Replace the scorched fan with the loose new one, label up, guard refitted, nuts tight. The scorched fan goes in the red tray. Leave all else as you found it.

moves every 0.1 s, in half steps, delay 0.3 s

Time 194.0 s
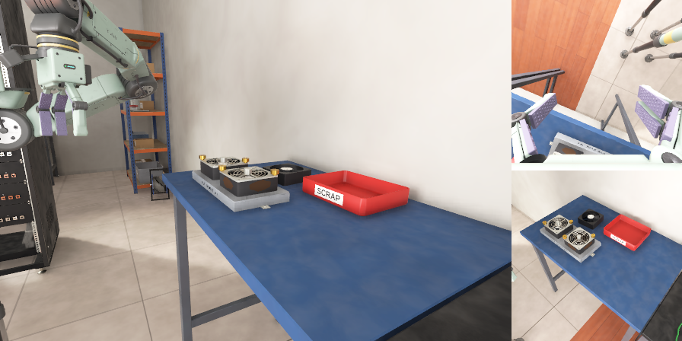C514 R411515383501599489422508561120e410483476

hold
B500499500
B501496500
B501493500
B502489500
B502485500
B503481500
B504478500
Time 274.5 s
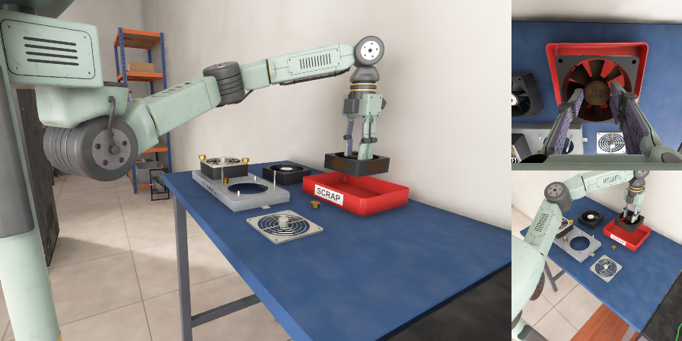C514 R569531434500600499548499413045e481487439

hold
hold
R495516493502498500500
R491534489502494500500
R493550491
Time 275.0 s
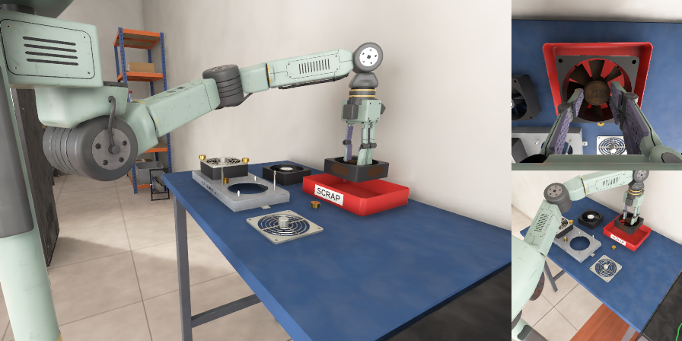C514 R569533435500600499549499413045e480489440

R498552498
R500546502
R500534500
R498522500
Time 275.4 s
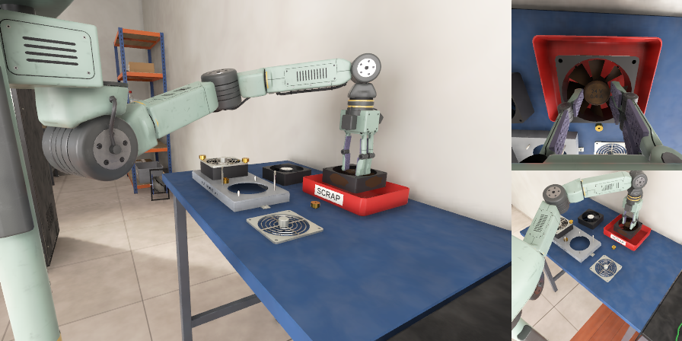C514 R568541433500600500551500414045e479491442

R500516500500500500510
R500508500500500500508
hold
hold
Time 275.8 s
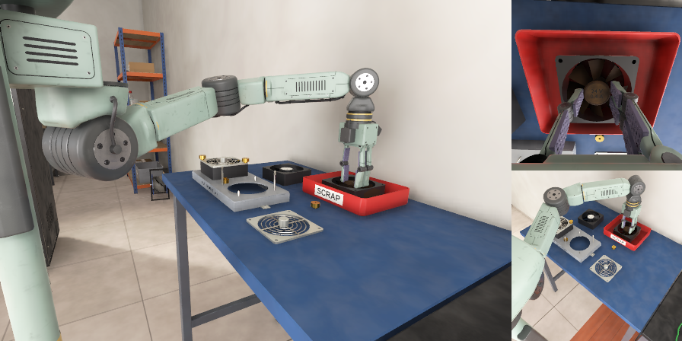C514 R568548433500600500551500414045e478494443

hold
hold
R500476500
R498452500502498498479
R494432501508492485500
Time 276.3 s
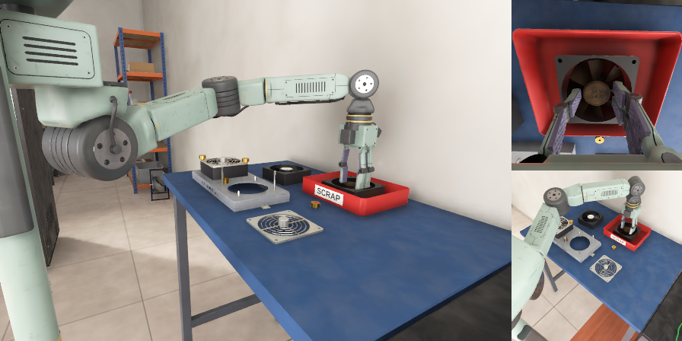C514 R568549433500600500551500414053e478495444

R483426504513486469500e431460525
R463446510519480456500e389472545
R444472513521478446500e363504559
R430484513522478444500e352518554
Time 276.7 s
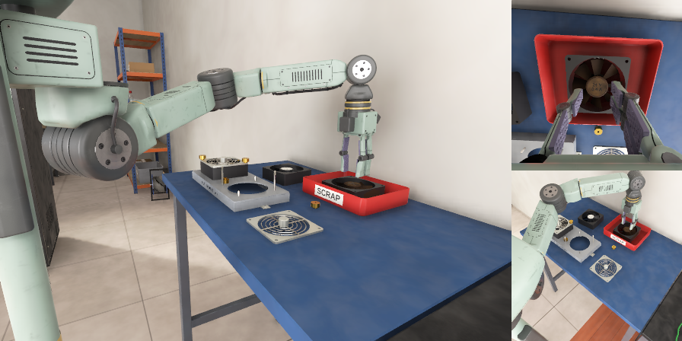C514 R567538433507600504554499416043e476490444

R414488514515472451500e354514536
R398496514506466462500
R390500517494462477500
R388502517487460489500
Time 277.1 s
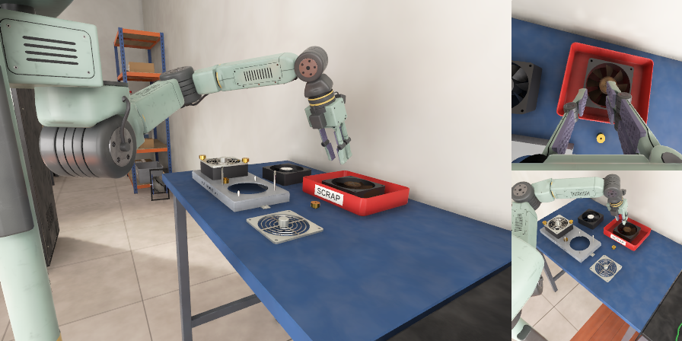C514 R554531436542588523565489425032e449489454

R386504517482456494500
R386504517482456496500
R388504517484458496500
R386504519484456500500
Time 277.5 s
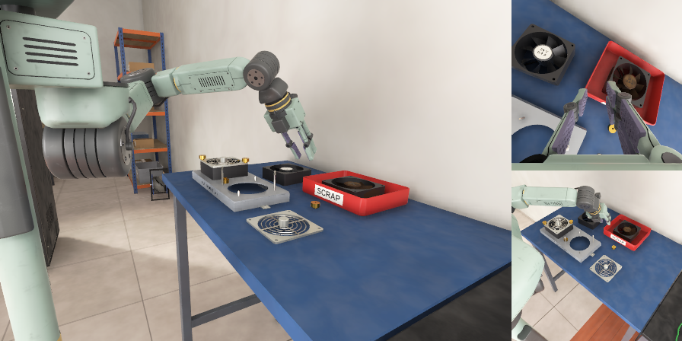C514 R531531440548581533581474447032e422490456

R386504517472458515500
R384504517459460532500
R382504514445464547500
R386504511439468550500e481476484
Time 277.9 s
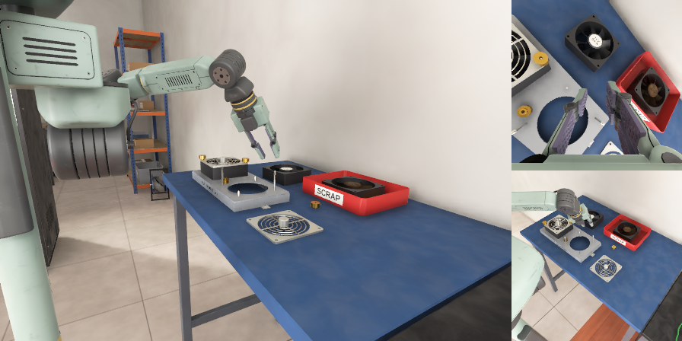C514 R507531443539584537592467478032e401492452

R417512504452476535500
R449522503472484521500
R478520502
hold
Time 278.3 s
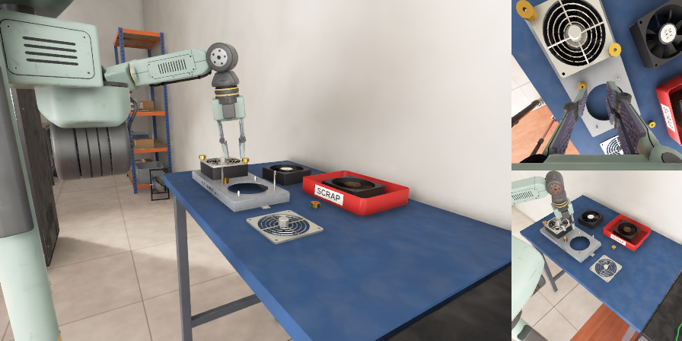C514 R484532446507599508599492510032e392490447

R500500498498500502500
hold
R500500500
hold
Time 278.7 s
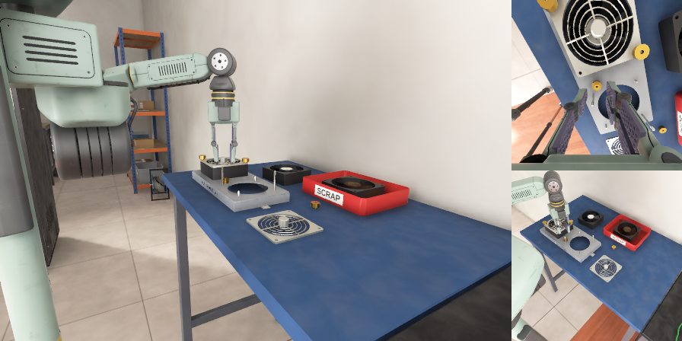C514 R479535447501600501599499515032e390490446

hold
R500518500
R500536500
R500544502
R500542502
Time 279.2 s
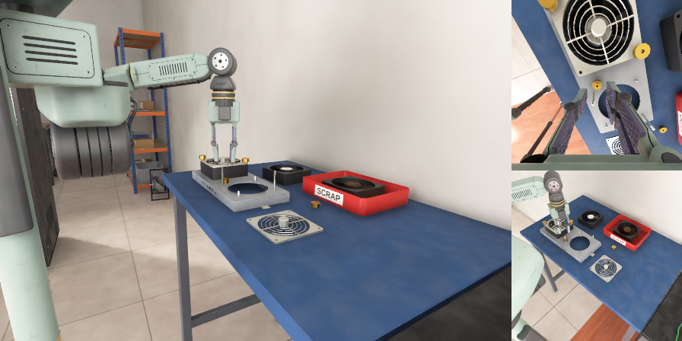C514 R479535446500600500599500515032e390490446

R500538500
R500536500
R500530500
R500526500
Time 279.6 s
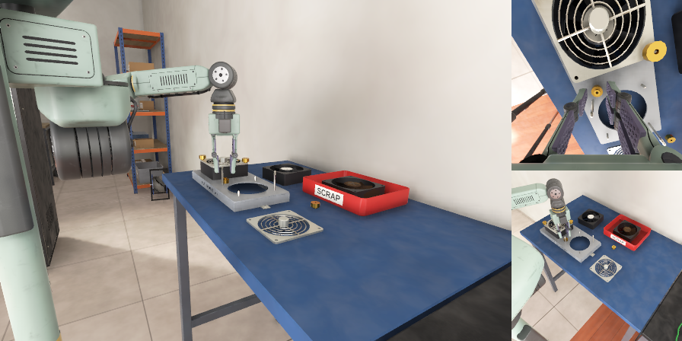C514 R479544447500600500599500515032e390494447

hold
R500506500
hold
R500500500500500500481
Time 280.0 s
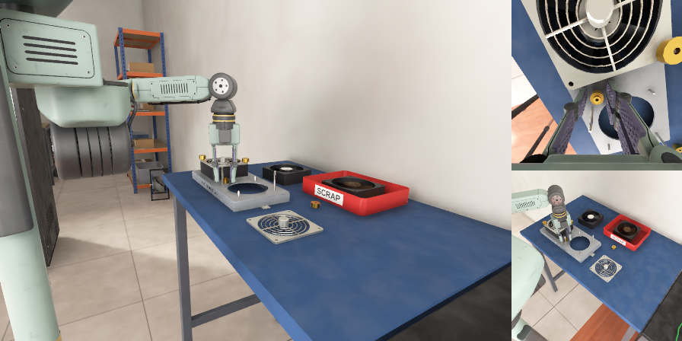C514 R479551447500600500599500515032e389497448

hold
hold
hold
hold
hold
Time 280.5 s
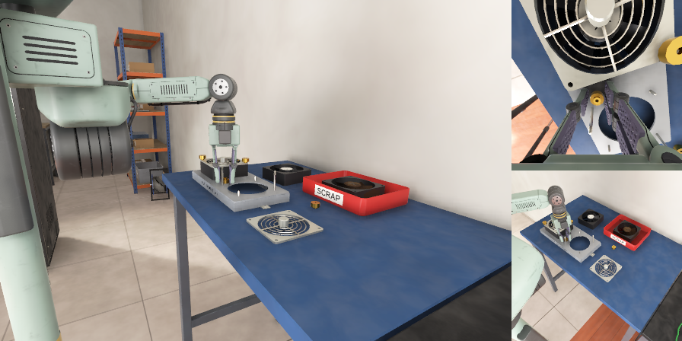C514 R479551447500600500599500515023e389497448

hold
hold
hold
hold
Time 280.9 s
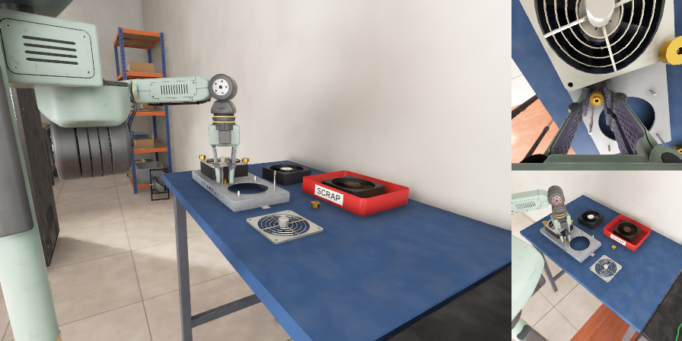C514 R479551447500600500599500515022e389497448

R500478500
R500456500
R500442500
R500440500
R500438500
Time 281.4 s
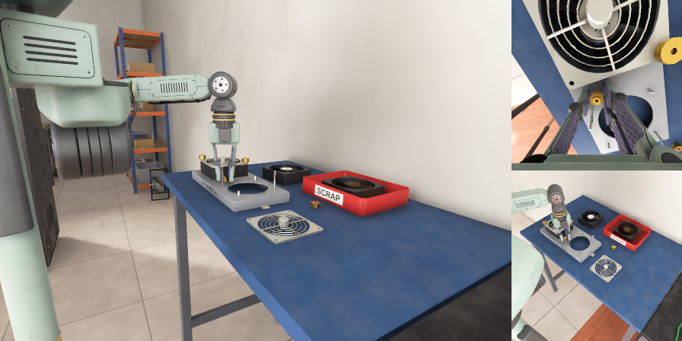C514 R479548447500600500599500515022e389496448

R502440500e508480497
R500444500
R500454500
R500472500
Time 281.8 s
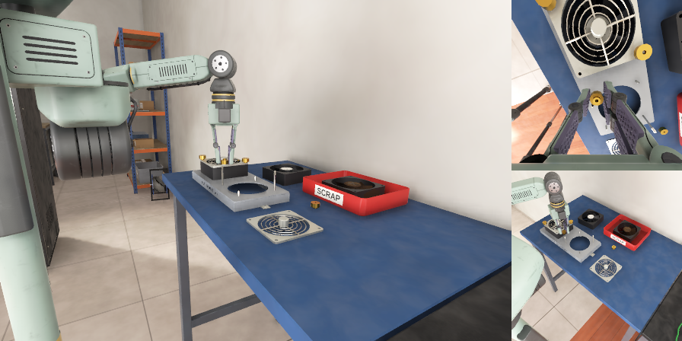C514 R479535447500600500599500515022e390490446

R500490498
R500500500
hold
R504500496500504500500
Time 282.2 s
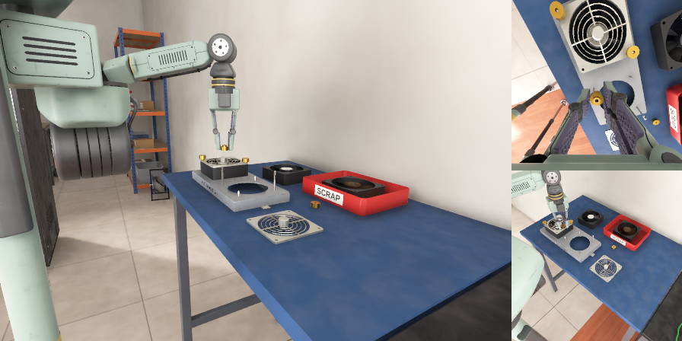C514 R479527447500600500599500515022e391486445

R525500472500526500500
R550500445500552500500
R568502424498570498500
R575502417495576493500
R577500413491580491500
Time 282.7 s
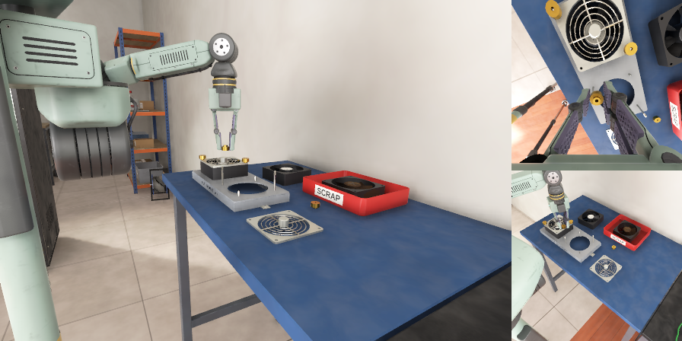C514 R481527444500600500600500508022e393486447

R577500413491580491500
R575500415491578489500e600532526
R575500415489578485500e604540520
R575502417490578483500
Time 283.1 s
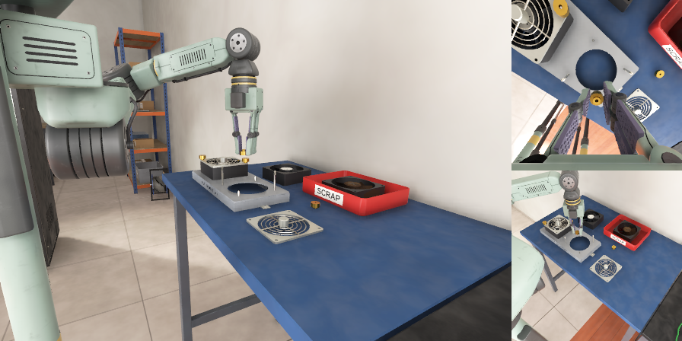C514 R496527428502600496589496455022e411489454

R575504417490576481500
R575508415492576477500
R577510413494578475500
R575512415494576475500
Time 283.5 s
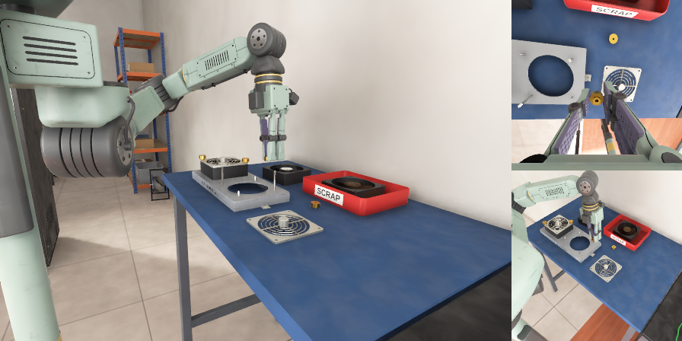C514 R512527410507599487549486414022e433496458

R575514415497576474500
R575516417499574472500
R575516417501574472500
R577514415503574472500
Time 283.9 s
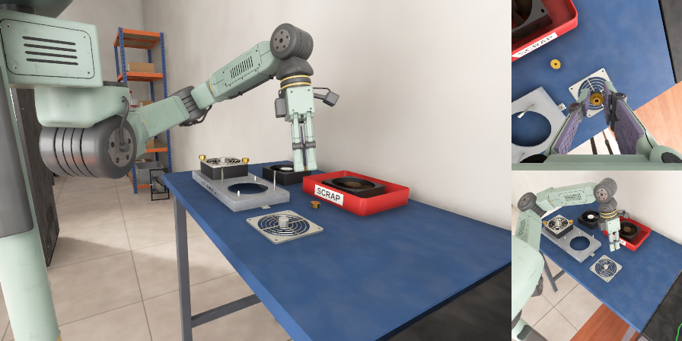C514 R528529392512597477493478403022e454503456

R574512419505572470500e587528454
R570508425507566473500
R561504434508558477500
R536502461506534484500
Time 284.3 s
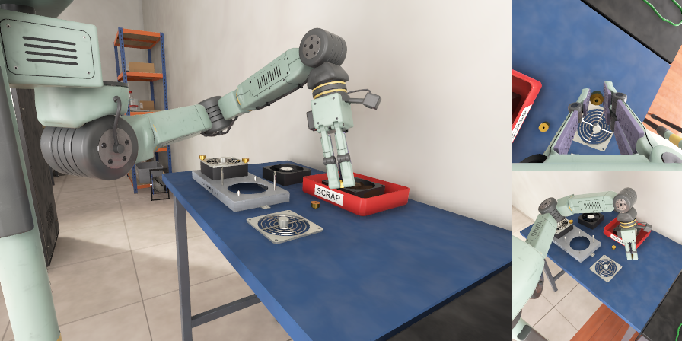C514 R544532374516594470440485422022e474509449

R513500487
hold
R500498502500500500500
hold
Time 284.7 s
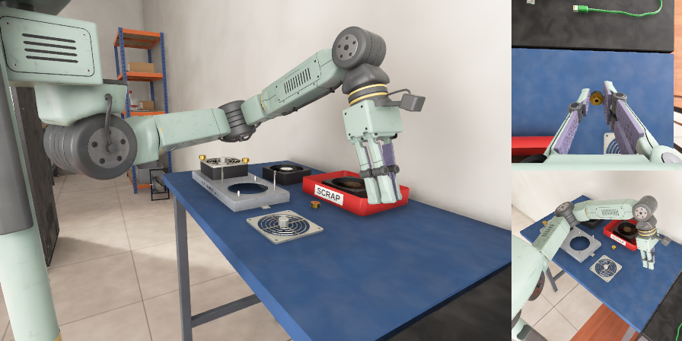C514 R556534360517593468413499452022e488512440

hold
R500500502
Re487472507
Re475434510
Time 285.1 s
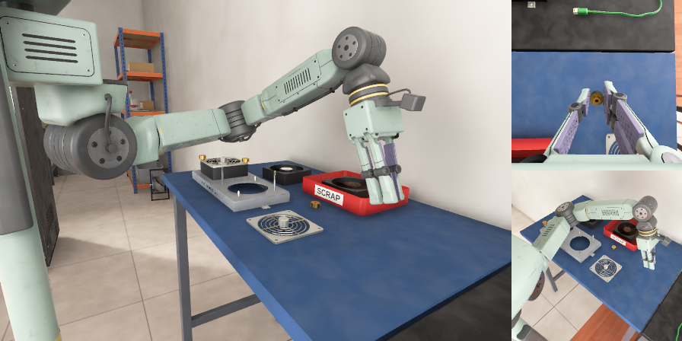C514 R556533360518593468412500452022e487512440

Re469416507
Re468416503
Re470420497
Re471420491
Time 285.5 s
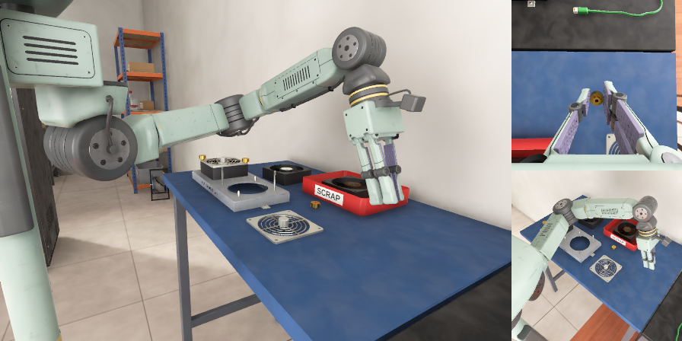C514 R556534360518593468412500452022e485505441

Re471420485
Re472422479
Re475424473
Re477430470
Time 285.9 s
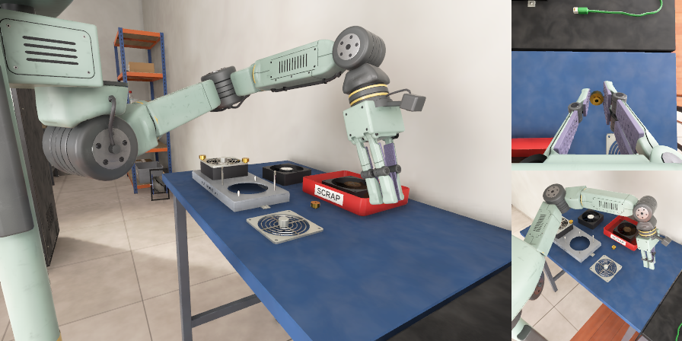C514 R556534360518593468412500452022e479488441

Re481444472
hold
hold
R502514500485500492500e490544539
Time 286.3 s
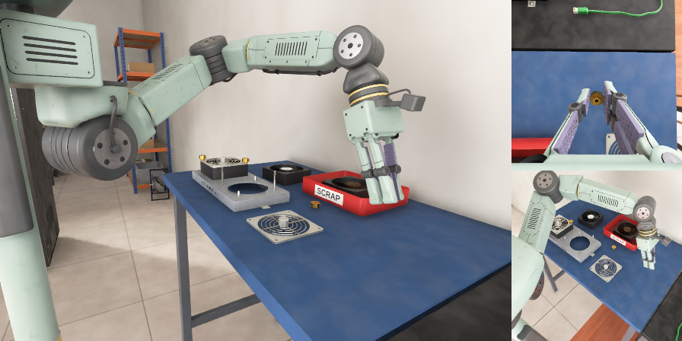C514 R556534360518593468412500452022e474472435

R502528498469500485500e482596575
R500536500460500480500e471628588
R502534498460500478500e465626573
R500534496460500476500e456618560
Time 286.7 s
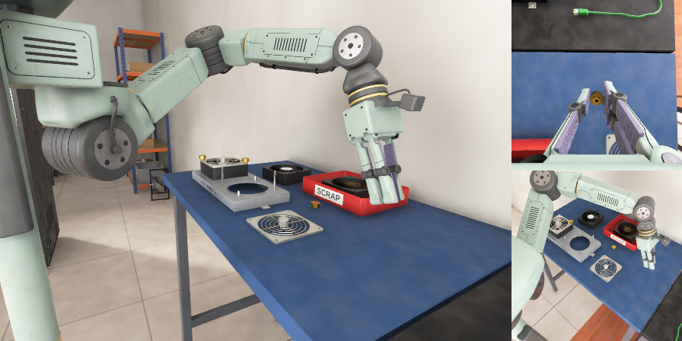C514 R556534360520591465412500452022e472471435

R500534496460500478500e457614546
R500532498462500480500
R502528498466500482500
R500518500481500490500
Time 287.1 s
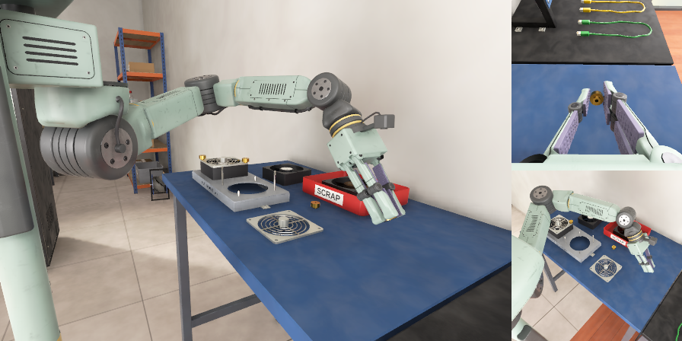C514 R557542360533573440412500452022e465497451

R500506500494500495500
hold
hold
hold
